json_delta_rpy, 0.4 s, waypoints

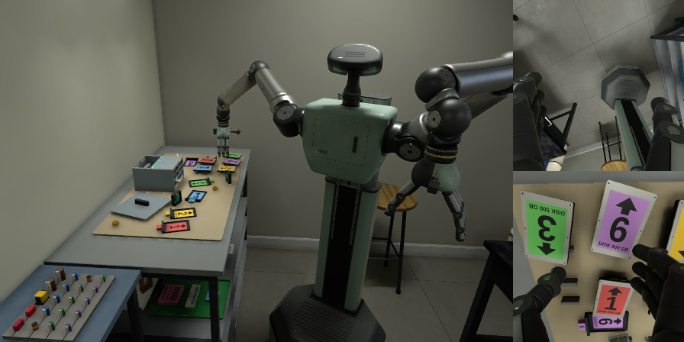R -155 -758 82, -1 1 -100, 83 55 0, 82, tips 0 -50 145, 23 48 147, 0 49 147, -23 48 147. L 495 341 330, 0 0 -100, 0 -100 0, 126, tips 0 76 145, 23 -74 147, 0 -74 147, -23 -74 147. Base. Camera 1260 381 718, -77 -50 -39, -55 83 2

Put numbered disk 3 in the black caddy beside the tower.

{"right": {"position": {"x": -79.8, "y": -11.2, "z": -13.4}, "rotation": {"roll": -0.5, "pitch": -0.6, "yaw": -16.2}, "thumb": {"thumb_x": 0.0, "thumb_y": -0.5, "thumb_z": 0.0}, "index": {"index_x": 0.0, "index_y": 0.7, "index_z": 0.1}, "middle": {"middle_x": 0.0, "middle_y": -0.3, "middle_z": 0.0}, "ring": {"ring_x": 0.0, "ring_y": 0.4, "ring_z": 0.0}}, "left": {"position": {"x": -0.6, "y": 0.3, "z": 0.2}, "rotation": {"roll": -0.1, "pitch": 0.0, "yaw": 0.0}}, "base": {"forward": 0.1, "left": -0.8, "turn_left": 0.0}}
